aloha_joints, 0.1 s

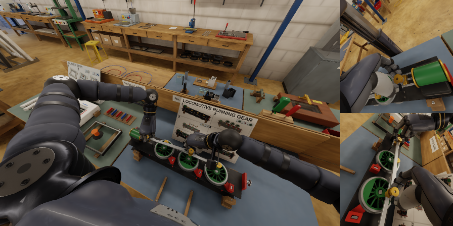R joints 63 29 -86 116 62 -55 4, 380 45 182, -1 0 -100, 14 99 0, 18, tips 14 31 124, 23 63 125, 6 63 125, -10 43 56, -22 42 51. L joints 83 61 -106 107 113 -88 -122, 351 286 181, 0 0 -100, 96 29 0, 19, tips 14 -30 124, 24 -63 125, 6 -64 125, -10 -43 56, -22 -41 51. Torso joints 851. Base. Camera 122 34 720, 60 30 -74, 45 -89 0
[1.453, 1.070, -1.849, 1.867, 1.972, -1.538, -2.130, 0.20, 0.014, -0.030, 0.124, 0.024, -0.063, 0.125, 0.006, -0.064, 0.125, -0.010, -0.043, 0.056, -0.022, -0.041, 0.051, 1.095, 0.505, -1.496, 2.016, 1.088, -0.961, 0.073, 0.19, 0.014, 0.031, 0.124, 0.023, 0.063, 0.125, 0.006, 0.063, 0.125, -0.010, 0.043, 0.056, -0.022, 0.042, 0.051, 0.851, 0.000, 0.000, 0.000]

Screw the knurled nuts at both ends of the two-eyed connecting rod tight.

[1.461, 0.978, -1.864, 1.900, 1.853, -1.678, -2.351, 0.04, 0.014, -0.041, 0.121, 0.024, -0.061, 0.124, 0.006, -0.059, 0.123, -0.010, -0.043, 0.056, -0.021, -0.041, 0.051, 0.969, 0.469, -1.429, 2.126, 0.686, -1.186, 0.607, 0.03, 0.018, 0.044, 0.120, 0.022, 0.059, 0.124, 0.006, 0.058, 0.123, -0.010, 0.043, 0.056, -0.021, 0.041, 0.051, 0.850, 0.000, 0.000, 0.000]
